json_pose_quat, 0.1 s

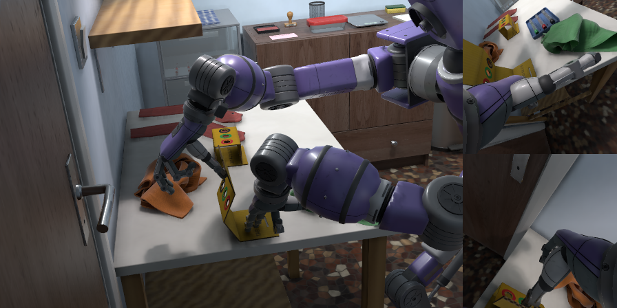R 675 -146 907, -18 6 -98, 93 -31 -19, 66, tips 16 -19 120, 19 33 77, 4 92 126, -12 92 121. L 563 2 796, 6 28 -96, 15 95 29, 66, tips 123 -19 41, 21 -42 64, 4 -158 96, -18 -145 97. Base. Camera 984 797 1432, -35 -83 -43, -90 43 -8
{"right": {"position": [0.675, -0.146, 0.907], "rotation": [0.078, -0.807, -0.583, 0.058], "gripper": 0.066, "thumb": [0.016, -0.019, 0.120], "index": [0.019, 0.033, 0.077], "middle": [0.004, 0.092, 0.126], "ring": [-0.012, 0.092, 0.121]}, "left": {"position": [0.563, 0.002, 0.796], "rotation": [0.017, 0.080, 0.986, 0.143], "gripper": 0.066, "thumb": [0.123, -0.019, 0.041], "index": [0.021, -0.042, 0.064], "middle": [0.004, -0.158, 0.096], "ring": [-0.018, -0.145, 0.097]}, "base": [0.000, 0.000, 0.000]}

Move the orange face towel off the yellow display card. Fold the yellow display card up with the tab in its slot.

{"right": {"position": [0.642, -0.135, 0.891], "rotation": [0.141, -0.798, -0.576, 0.104], "gripper": 0.067, "thumb": [0.015, -0.018, 0.120], "index": [0.019, 0.035, 0.073], "ring": [-0.013, 0.092, 0.122]}, "left": {"position": [0.564, 0.005, 0.788], "rotation": [0.013, 0.076, 0.982, 0.174], "gripper": 0.051, "middle": [0.002, -0.145, 0.111], "ring": [-0.018, -0.146, 0.096]}}
